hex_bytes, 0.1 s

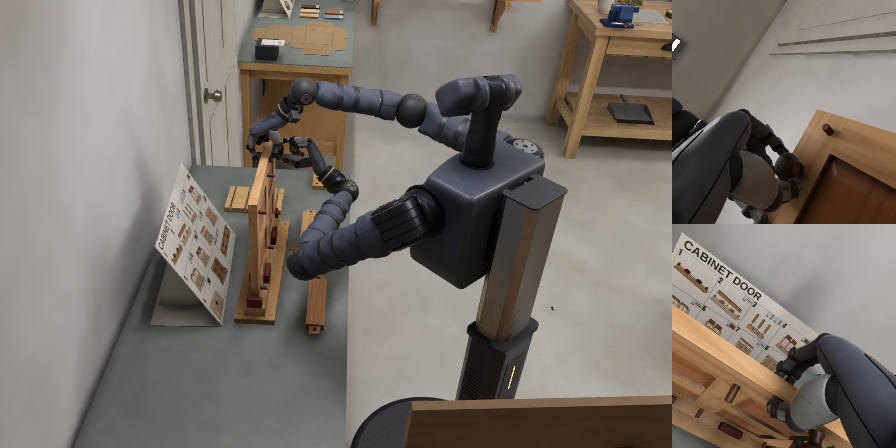R -156 908 1637, 0 100 0, -100 0 2, 18, tips 16 29 125, 24 61 125, 6 61 125, -10 43 56, -22 41 51. L -113 922 1711, -100 -4 2, -4 86 -51, 15, tips 15 -26 124, 15 -67 125, 7 -44 71, -10 -40 63, -21 -39 57. Base. Camera 1268, 3 56 82, 100 -5 0

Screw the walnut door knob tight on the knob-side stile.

800800800800800800F7B8008008008008008008008008008008008008008008008008008007FB7FBA26FFF8008008008008008008008008008008008008007F37E9800800800
